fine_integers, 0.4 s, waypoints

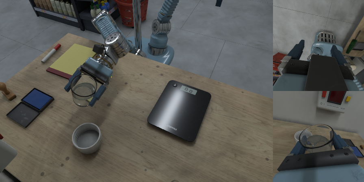R 193 -755 1016, -3 -98 -20, -93 -4 36, 81. L 425 201 942, 0 0 -100, 0 -100 0, 94. Camera 546 -964 1471, -34 52 -78, 87 49 -6
19311,-75534,101646,15109,-10674,8292,8127,42501,20146,94153,-31408,0,15,9400

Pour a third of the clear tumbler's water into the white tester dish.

17016,-82162,102280,15260,-9139,6779,7156,42416,20236,94122,-31416,-1,4,9400
